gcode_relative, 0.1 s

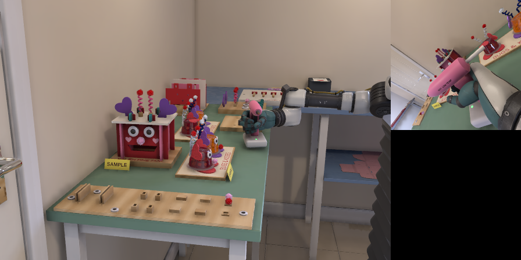R 521 -299 90, 19 98 -7, 98 -19 3, 5, tips 15 16 126, 20 35 108, 5 36 103, -9 25 75, -18 28 88. Base. Camera 423 1037 434, 19 -94 -27, -98 -20 0

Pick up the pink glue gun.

G91 G1 X7.0 Y-0.1 Z15.9 A-3.1 B-1.6 C0.5 S0.0
M100 (index) 0.0 -1.3 -2.3
